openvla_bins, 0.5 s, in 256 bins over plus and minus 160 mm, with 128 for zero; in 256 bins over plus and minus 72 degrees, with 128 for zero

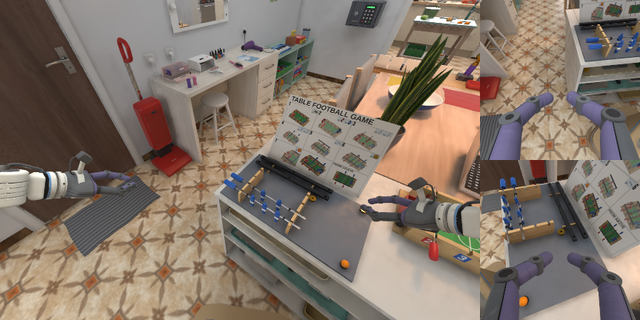R 361 125 528, -39 5 92, 85 -37 38, 19, tips 0 -18 146, 0 18 146. L -331 65 561, 51 5 86, 74 47 -47, 17, tips 0 17 146, 0 -17 146. Base. Head 7 45. Camera 651, 0 -71 -71

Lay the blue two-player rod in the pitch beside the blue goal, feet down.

46 118 173 121 123 115 38 128 128 128 128 128 128 128 128 128 128 128 128 35 128 128 128 128 128 128 128 128 128 128 128
